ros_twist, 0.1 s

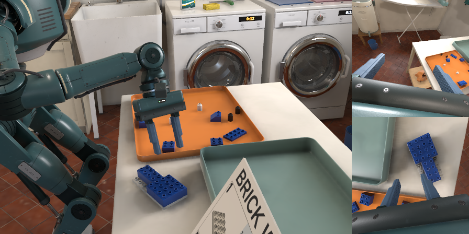R 478 -453 75, 16 -35 -92, -91 -42 0, 46. L 442 282 379, 82 -29 -50, -35 -93 -4, 110. Base. Camera 494 -1158 510, 1 89 -46, 100 -3 -5

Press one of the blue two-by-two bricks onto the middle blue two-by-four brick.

right_twist: {linear: {x: 0.161, y: 0.128, z: -0.014}, angular: {x: 0.02, y: 0.01, z: -0.64}}
right_gripper: {position: 0.046}
left_twist: {linear: {x: 0.000, y: 0.000, z: 0.000}, angular: {x: 0.00, y: 0.00, z: 0.00}}
left_gripper: {position: 0.110}
cmd_vel: {linear: {x: 0.000, y: 0.000}, angular: {z: 0.00}}
